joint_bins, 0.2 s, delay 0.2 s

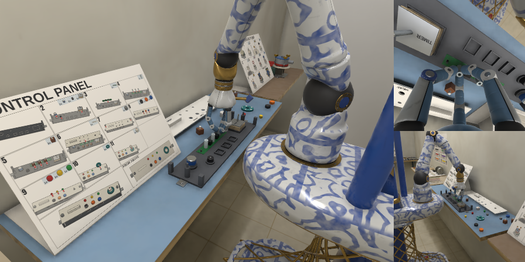R joints -49 25 -61 138 39 36 -133, 359 -33 39, 0 0 -100, 0 100 0, 8, tips 0 -12 146, 10 6 146, -10 6 146. Torso joints 527. Base. Camera 57 663 433, 43 -76 -48, -86 -51 3

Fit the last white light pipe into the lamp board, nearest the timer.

129 128 128 128 128 128 128 0 128 128 128 128 128 128 128 128 128 128 128 128 128
